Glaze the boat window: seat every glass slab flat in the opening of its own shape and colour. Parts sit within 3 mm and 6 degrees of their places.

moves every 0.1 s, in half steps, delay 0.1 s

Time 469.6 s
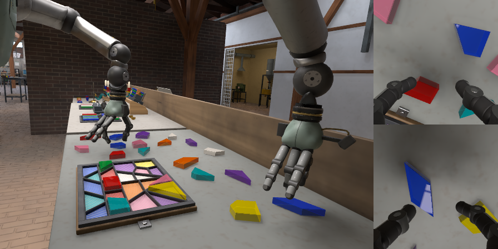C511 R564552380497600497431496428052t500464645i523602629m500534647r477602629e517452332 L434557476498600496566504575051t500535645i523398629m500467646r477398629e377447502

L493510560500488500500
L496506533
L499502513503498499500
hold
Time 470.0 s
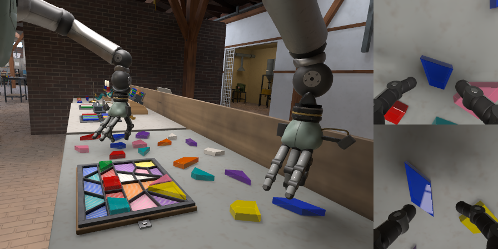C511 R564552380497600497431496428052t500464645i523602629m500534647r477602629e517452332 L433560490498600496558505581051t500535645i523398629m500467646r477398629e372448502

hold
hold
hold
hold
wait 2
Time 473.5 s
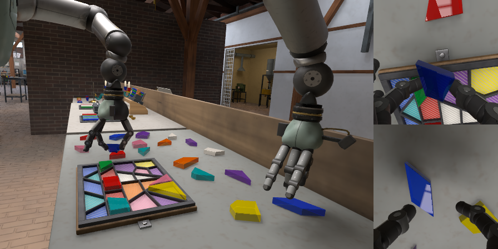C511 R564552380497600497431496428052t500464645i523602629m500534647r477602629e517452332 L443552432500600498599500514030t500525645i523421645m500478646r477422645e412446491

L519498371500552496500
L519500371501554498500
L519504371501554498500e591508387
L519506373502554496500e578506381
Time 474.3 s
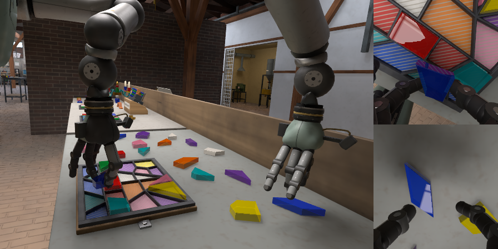C511 R564552380497600497431496428052t500464645i523602629m500534647r477602629e517452332 L453555376502600499578498437030t500525645i523422645m500478646r477422644e451451442

L505504448499524497500
L501502477501510498500
L499500493501502498500
hold
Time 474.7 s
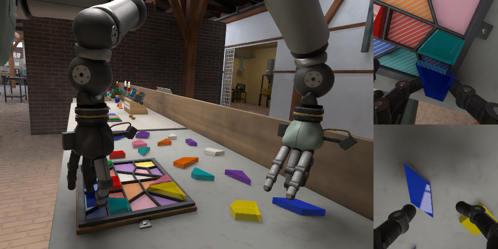C511 R564552380497600497431496428052t500464645i523602629m500534647r477602629e517452332 L456556362503600499564498424030t500525645i523422645m500478646r477422644e454453429

hold
hold
hold
L497498503
L496498505
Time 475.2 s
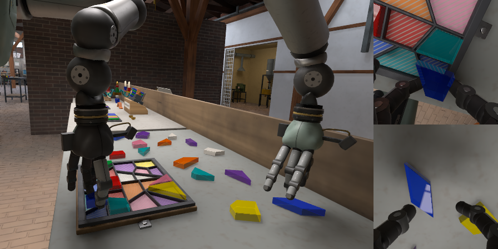C511 R564552380497600497431496428052t500464645i523602629m500534647r477602629e517452332 L455556362503600499564497423030t500525645i523422645m500478646r477422644e454453429

hold
hold
hold
L496508500
L496516500
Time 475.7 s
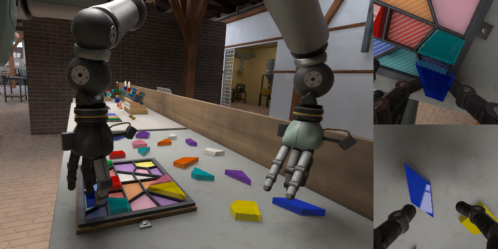C511 R564552380497600497431496428052t500464645i523602629m500534647r477602629e517452332 L455556363503600499564497423030t500525645i523422645m500478646r477422644e454453429

L496520498501500498500
L496520498
L497518501
L497514501t500492498m500512497
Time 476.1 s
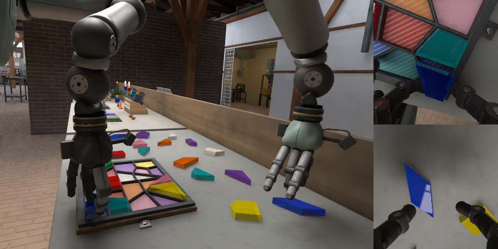C511 R564552380497600497431496428052t500464645i523602629m500534647r477602629e517452332 L455561362504600500564497423030t500525645i523422645m500478646r477422644e454455428

L497508501t500497499m500504499
Lt500501500m500500501
Lm500499501
Lm500498501
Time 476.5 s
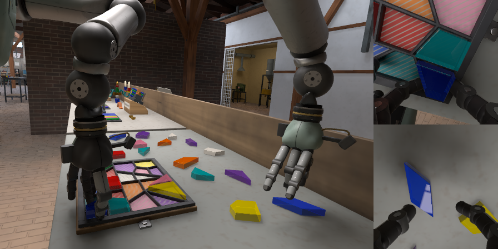C511 R564552380497600497431496428052t500464645i523602629m500534647r477602629e517452332 L455562363504600500564497423031t500527645i523422645m500478645r477422644e454456428

L498506499498500499500t500501500
Lt500503500i500497499m500495501r500497499
Lt500508500i500490495m500490501r500490495
Lt500510500i500486492m500487502r500487493
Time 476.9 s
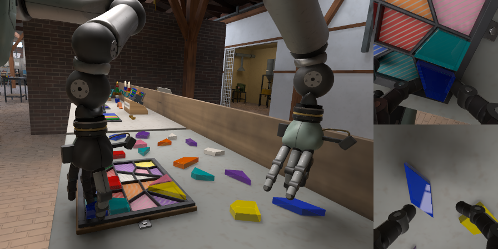C511 R564552380497600497431496428052t500464645i523602629m500534647r477602629e517453332 L455562362504600500564497423034t500528645i523421645m500477645r477422644e454456428

Lt500510500i500488492m500485502r500486492
Lt500505500i500490493m500484503r500488492
L494502504t500500501i500490492m500483503r500490493
L494494504t500498500i500491493m500487502r500491493
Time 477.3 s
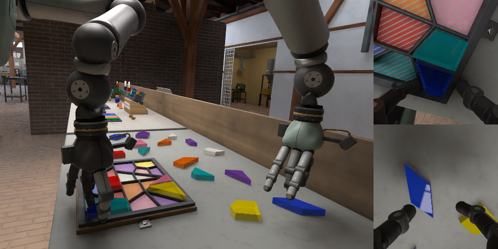C511 R564552380497600497431496428052t500464645i523602629m500534647r477602629e517452332 L456562362504600500564497423047t500537645i523407637m500472645r477407636e454456428

L497482501t500499500i500493494m500502500
L497470501t500496500
L498464504t500496500m500509500
L499470522500498500500m500505500
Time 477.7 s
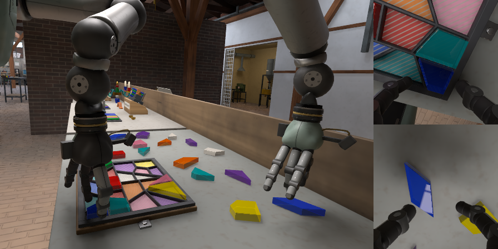C511 R564552380497600497431496428052t500464645i523602629m500534647r477602629e517452332 L455559362504600499564497423055t500535645i523398630m500463647r477398630e454455429

L499478543500496500500t500499500m500502500
L501484577499494502500t500495499i500501501m500506498r500501501
L503490604501492503500t500499500i500499500m500502500r500499499
L505494624501492503500t500497499i500500501m500505499r500501500
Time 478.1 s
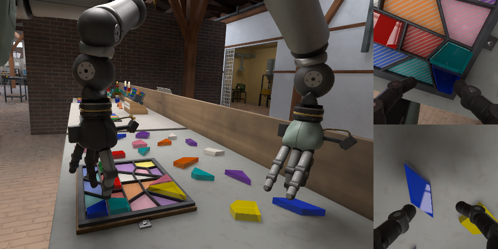C511 R564552380497600497431496428052t500464645i523602629m500534647r477602629e517452332 L456554372504600499566497425047t500532645i523398629m500468647r477398630e452450439

L505498629501490503500t500501500m500500501r500499499
L503498628501490503500
L503498628501492503500i500499499m500499500e433478597
L505498629502490501500i500499499e430476590
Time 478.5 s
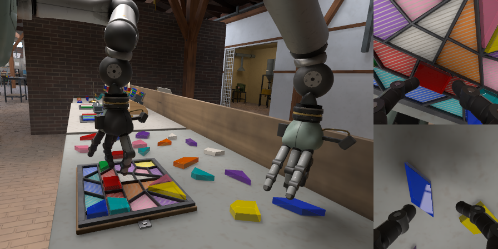C511 R564552380497600497431496428052t500464645i523602629m500534647r477602629e517452332 L457553400502600500572499430043t500531644i523398630m500470647r477397629e441447463

L506498631502490501500e425482583
L504500631501490503500e425486572
L502506630501490503500e428492560
L507506630502490501500
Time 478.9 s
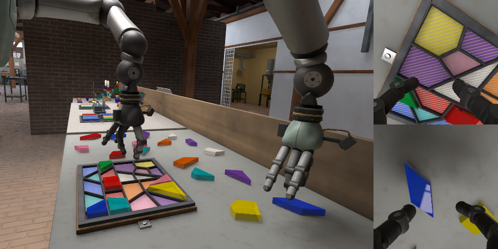C511 R564552380497600497431496428052t500464645i523602629m500534647r477602629e517453332 L458554428500600501577501436044t500531645i523397629m500470646r477397629e425442481

L505512629502490501500
L506518627502490501500
L506520625502490501500e453524527
L503518608501492503500e465528520
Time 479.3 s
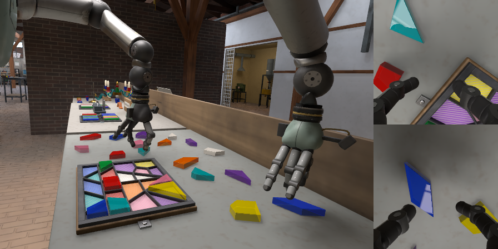C511 R564552380497600497431496428052t500464645i523602629m500534647r477602629e517452332 L460556457498600501581502442044t500531645i523397629m500470646r477397629e410442491

L501516588502494501500
L501508553502496501500
L501502527
L501500507
